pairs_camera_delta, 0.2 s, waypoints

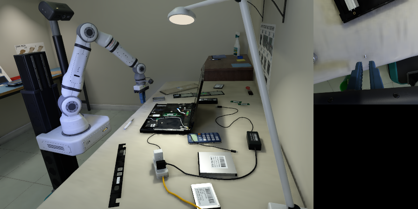R -93 -23 1408, 9 93 35, -51 35 -79, 12. Base. Camera 505, -9 -93 -35

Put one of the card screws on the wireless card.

position x=-1 y=-4 z=-2 rotation rx=-1.1 ry=-1.5 rz=-0.1 | base forward=+0 left=+0 turn_left=+0.0
